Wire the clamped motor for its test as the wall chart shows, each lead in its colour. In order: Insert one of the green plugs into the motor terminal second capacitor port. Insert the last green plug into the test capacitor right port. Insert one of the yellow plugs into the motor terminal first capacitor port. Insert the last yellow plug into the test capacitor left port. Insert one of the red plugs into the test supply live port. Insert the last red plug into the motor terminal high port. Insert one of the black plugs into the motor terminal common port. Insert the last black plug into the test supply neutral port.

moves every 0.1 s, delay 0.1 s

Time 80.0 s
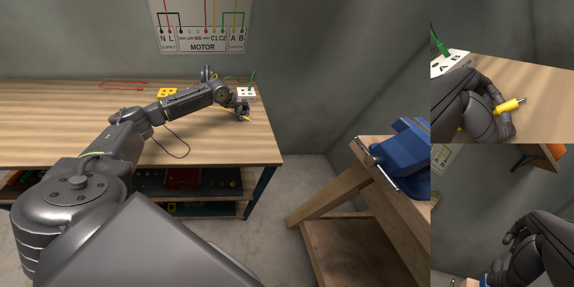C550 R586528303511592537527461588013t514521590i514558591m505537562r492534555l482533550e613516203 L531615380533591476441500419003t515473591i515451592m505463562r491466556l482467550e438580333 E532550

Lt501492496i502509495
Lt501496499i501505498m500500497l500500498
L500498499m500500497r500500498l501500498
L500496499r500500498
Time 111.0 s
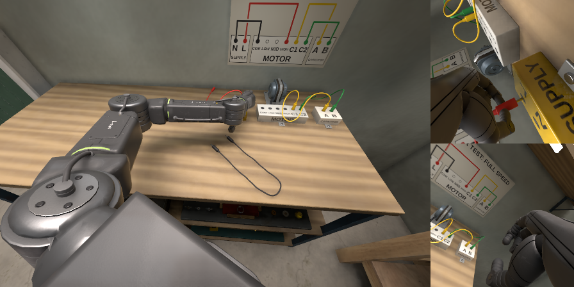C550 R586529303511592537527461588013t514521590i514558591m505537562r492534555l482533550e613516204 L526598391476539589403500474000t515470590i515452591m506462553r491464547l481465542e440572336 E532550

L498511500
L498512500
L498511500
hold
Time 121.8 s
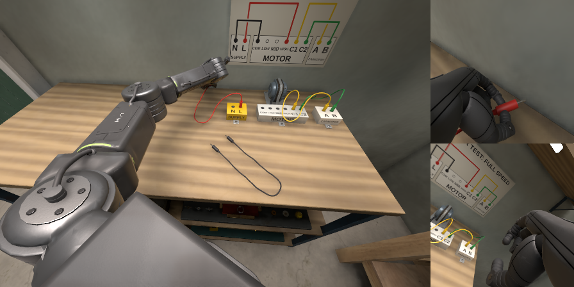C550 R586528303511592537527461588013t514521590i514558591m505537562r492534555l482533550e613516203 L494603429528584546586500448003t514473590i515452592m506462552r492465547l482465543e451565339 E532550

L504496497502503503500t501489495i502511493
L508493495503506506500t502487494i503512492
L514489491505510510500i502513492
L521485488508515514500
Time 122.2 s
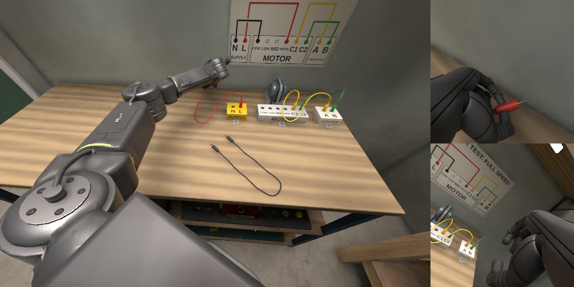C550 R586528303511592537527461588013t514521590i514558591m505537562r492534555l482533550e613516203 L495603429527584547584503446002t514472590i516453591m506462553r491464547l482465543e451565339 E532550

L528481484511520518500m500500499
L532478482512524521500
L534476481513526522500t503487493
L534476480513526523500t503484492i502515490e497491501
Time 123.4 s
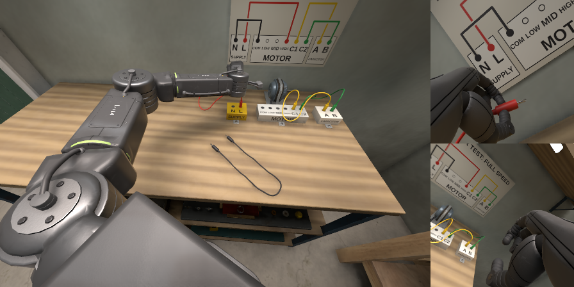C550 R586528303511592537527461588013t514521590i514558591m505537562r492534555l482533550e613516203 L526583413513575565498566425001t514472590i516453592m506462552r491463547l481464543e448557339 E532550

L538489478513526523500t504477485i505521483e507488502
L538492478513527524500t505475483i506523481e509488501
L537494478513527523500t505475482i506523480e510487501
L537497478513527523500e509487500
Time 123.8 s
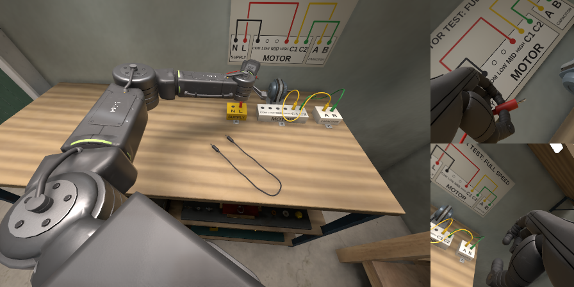C550 R586528303511592537527461588013t514521590i514558591m505537562r492534555l482533550e613516203 L538580406514568572460570441001t514471590i516453591m506462552r491463547l481464543e450553340 E532550

L536498479513526523500
L537498479514526523500
L536500479513526523500
L537502478513527523500
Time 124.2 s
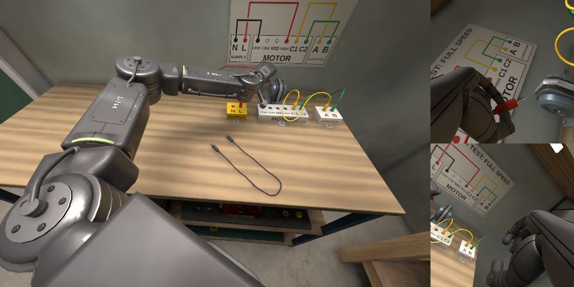C550 R586528303511592537527461588013t514521590i514558591m505537562r492534555l482533550e613516203 L551578399519561577428562469001t515471590i516453591m506462552r491463547l481464543e454549340 E532550

L536505479513527524500
L536508479513527524500e528478496
L535510480513526523500
L532513482513525522500
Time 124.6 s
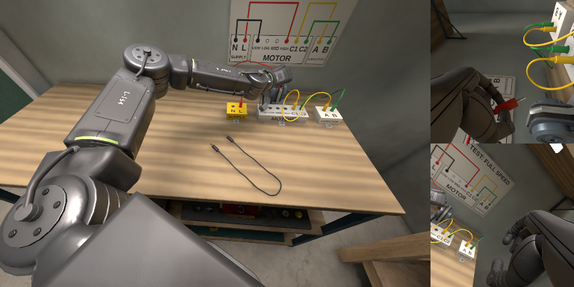C550 R586528303511592537527461588013t514521590i514558591m505537562r492534555l482533550e613516203 L563580393527555579409542502001t515471590i516453591m506462552r491463547l481464543e461543339 E532550

L527519484512524521500
L520524488511522520500
L512527492509519517500
L506526495507515514500
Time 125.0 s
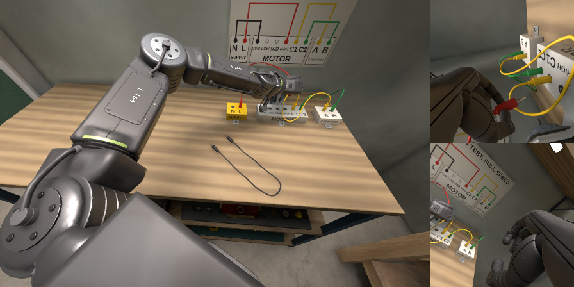C550 R586529303511592537527461588013t514521590i514558591m505537562r492534555l482533550e613516203 L573586387536552578407517532001t515471590i516453591m506462552r491463547l481464543e470539337 E532550

L502522497505511510500t503478485i506522482
L500516498504507507500t502482489i504518486m500500499r500500499l500500499
Lt501486493i503515491
Lt501488494i503512492
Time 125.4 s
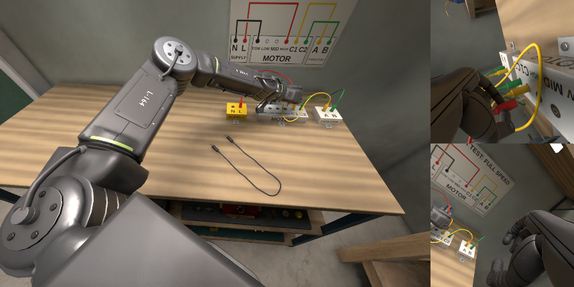C550 R586529303511592537527461588013t514521590i514558591m505537562r492534555l482533550e613516203 L575594386540551576411502546001t515471590i516453591m506462552r491463547l481464543e475541337 E532550

hold
Lm500500501
hold
hold
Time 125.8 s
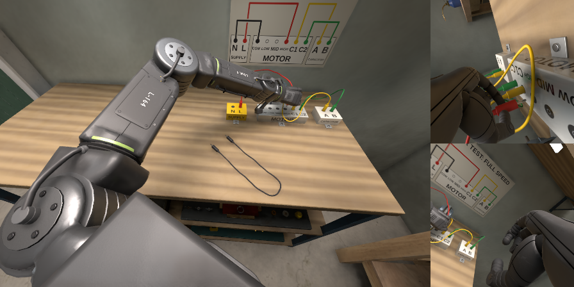C550 R586529303511592537527461588013t514521590i514558591m505537562r492534555l482533550e613516203 L575595386540551576412500547002t514472590i515453592m506462552r491464546l481464542e475541337 E532550

hold
hold
L499499500
hold
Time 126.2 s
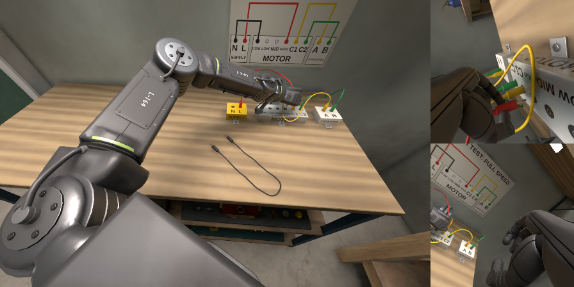C550 R586529303511592537527461588013t514521590i514558591m505537562r492534555l482533550e613516203 L575595386540551576412500547002t514472590i515453591m506462552r491464546l481464542e475541337 E532550

hold
hold
L499501499501501498500
L498503499502501497500
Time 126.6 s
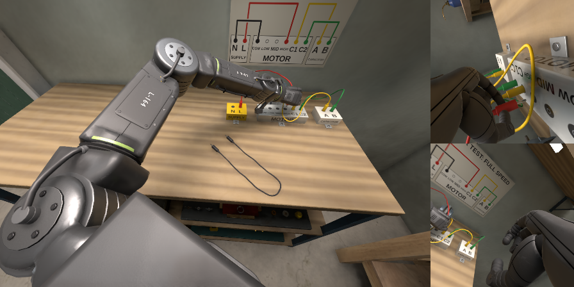C550 R586529303511592537527461588013t514521590i514558591m505537562r492534555l482533550e613516203 L575595386540551576412500547002t514472590i515453591m506462552r491464546l481464542e475542337 E532550

L498504500502501495500
L498504500503500495500
L498504500502500496500
L498505500
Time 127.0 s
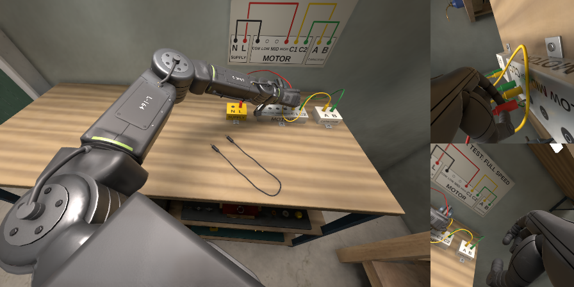C550 R586529303511592537527461588013t514521590i514558591m505537562r492534555l482533550e613516203 L575596387543547577412503547002t514472590i515453591m506462552r491464546l481464542e472547338 E532550

L499505499
L499505499
hold
hold
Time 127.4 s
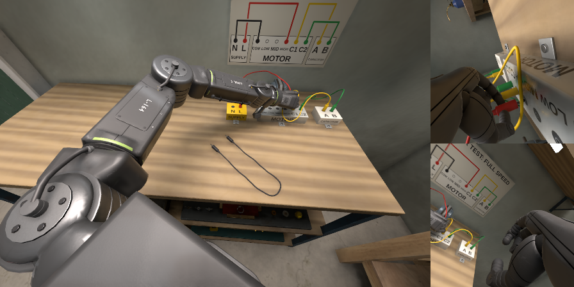C550 R586529303511592537527461588013t514521590i514558591m505537562r492534555l482533550e613516203 L575598387544546577412504547002t514472590i516453591m506462552r491464546l481464542e471550338 E532550

hold
hold
hold
L500501500
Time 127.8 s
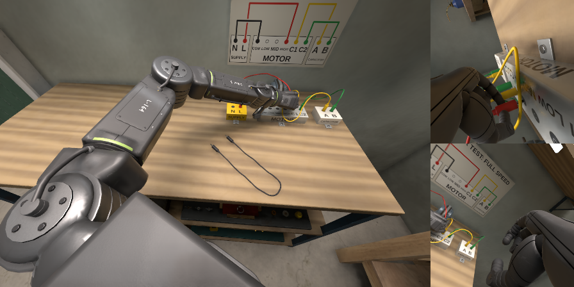C550 R586529303511592537527461588013t514521590i514558591m505537562r492534555l482533550e613516203 L575598387544546577412504547002t514472590i515453591m506462552r491464546l481464542e471551339 E532550

L500502500
L499504501
L499506501t503485492i503515490r500500501l501500501
L498509501t504482490i504517488
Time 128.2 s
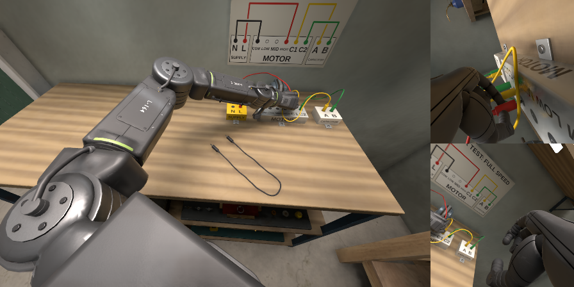C550 R586529303511592537527461588013t514521590i514558591m505537562r492534555l482533550e613516203 L575599387544546577412504548002t513472590i516453591m506462552r491464546l481464542e472551339 E532550

L498510501t504480489i505519486
L498511501t505478487i505520484
L499511502t505476484i506522481
Lt505475484i506523480
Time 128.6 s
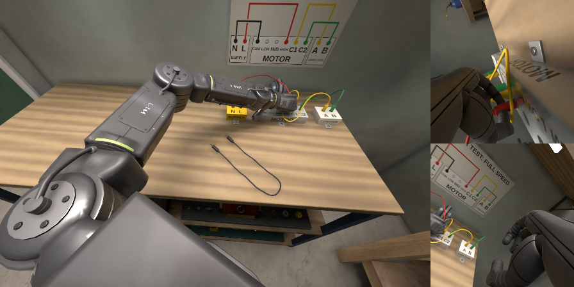C550 R586529303511592537527461588013t514521590i514558591m505537562r492534555l482533550e613516204 L575601387544546577412504547001t513471589i516453591m506462552r491464547l482464543e472554339 E532550

hold
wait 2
L499504501
L499501501
L499499501
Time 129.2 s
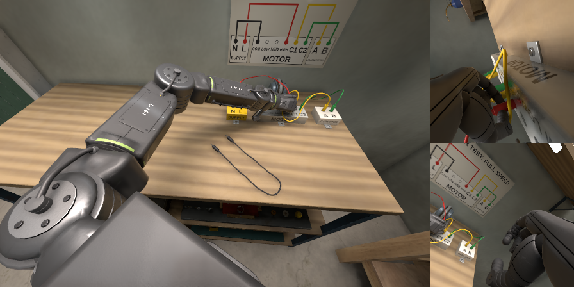C550 R586529304511592537527461588013t514521590i514558591m505537562r492534555l482533550e613516204 L575602388544546577412504547000t512470589i516453591m506462552r491464547l482464543e472555339 E532550

L499497501t505481489i505519486
L499497501t501493497i501508496
Lt499500500i500500501
Lt499501500i500499500
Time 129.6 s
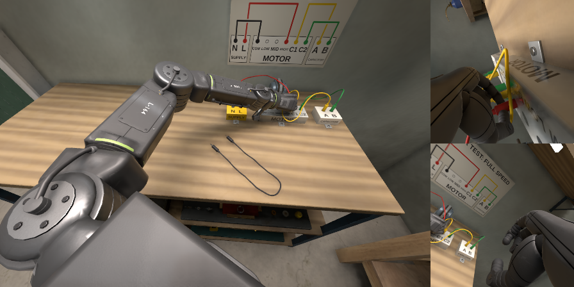C550 R586529303511592537527461588013t514521590i514558591m505537562r492534555l482533550e613516204 L575601387544547577412504548001t514471589i515453591m506462552r491464547l482464543e471553339 E532550

Lt499501500i500499500
L499498501t499502499i500498499
Lt499505500i499494499m500500502r500501501l500501501
Lt500508500i499491499m500501505r500500503l500500502
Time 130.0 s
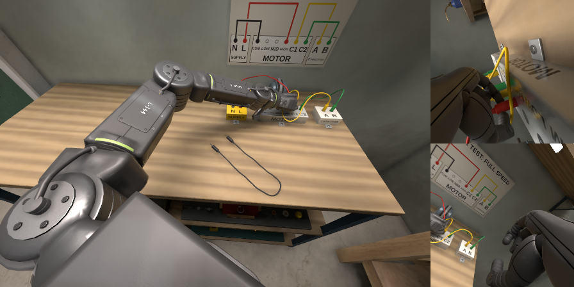C550 R586529303511592537527461588013t514521590i514558591m505537562r492534555l482533550e613516203 L575601387544546577412504547006t512474589i515450591m506462553r491464547l482464543e471553338 E532550

Lt501505501i499493500r500501504l500501503
Lt502501501i500497501m500500505l501502505
Lm500500505r500503504
L498498497r500502503l500500502
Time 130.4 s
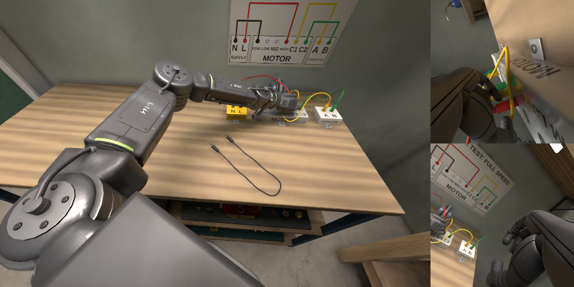C550 R586529303511592537527461588013t514521590i514558591m505537562r492534555l482533550e613516203 L575601387544546577412504547014t514479590i514442592m506463559r492465551l482467547e471553338 E532550

L496497494r500501503l500500501
L493493489m499500502l500500501
L490488484
L487479478l500500501
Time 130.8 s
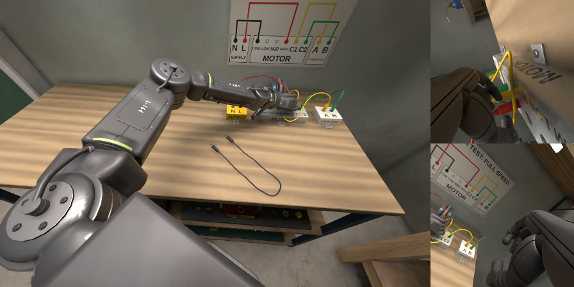C550 R586529303511592537527461588013t514521590i514558591m505537562r492534555l482533550e613516203 L573600385544546577412504547014t514479590i515442592m505463562r492467555l482467549e470552339 E532550

L485471474
L484464472
L484462473
L487467478
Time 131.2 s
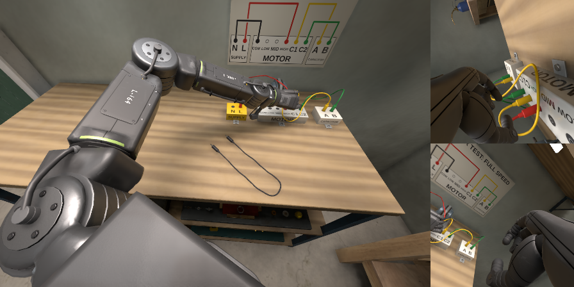C550 R586529303511592537527461588013t514521590i514558591m505537562r492534555l482533550e613516203 L569590377544546577412504548014t514479590i515442592m505463563r492467555l482467550e464542339 E532550

L490475484
L494485491
hold
L499497498
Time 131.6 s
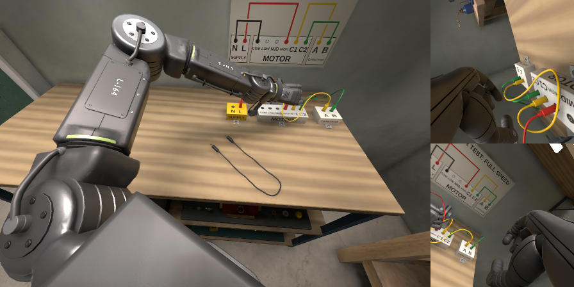C550 R586529303511592537527461588013t514521590i514558591m505537562r492534555l482533550e613516203 L566583372544546577412504547014t514479590i515442592m505463563r492467555l482467550e460532337 E532550

hold
hold
L496498498498498499500
L490497498495496498500
L482495497490492495500
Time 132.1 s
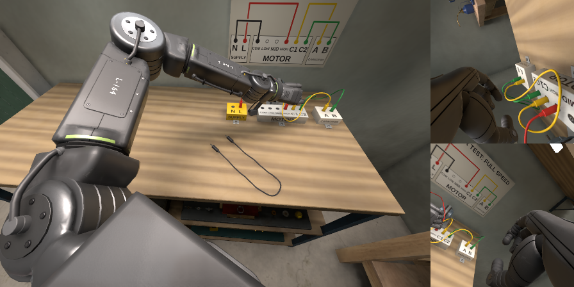C550 R586529303511592537527461588013t514521590i514558591m505537562r492534555l482533550e613516203 L566583372543547577412504547014t514479590i515442592m505463563r492467555l482467550e460531337 E532550

L474493496486488493500e478494498
L465491494481484491500
L459490494477481490500
L455490493474479489500
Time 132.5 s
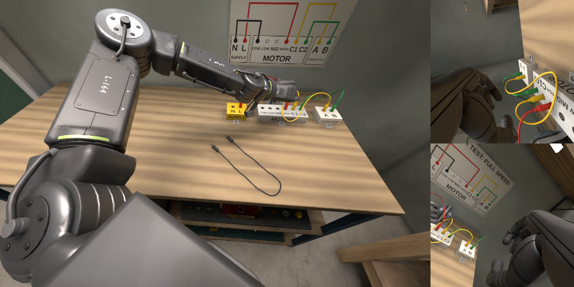C550 R586529303511592537527461588013t514521590i514558591m505537562r492534555l482533550e613516203 L559581371538554575408516535014t514479590i515442592m505463563r492467555l482467550e453530336 E532550

L453489494473478488500
L452490493473477488500e454506492
L452490494473477488500e454512491
L452490494473478488500e453515489
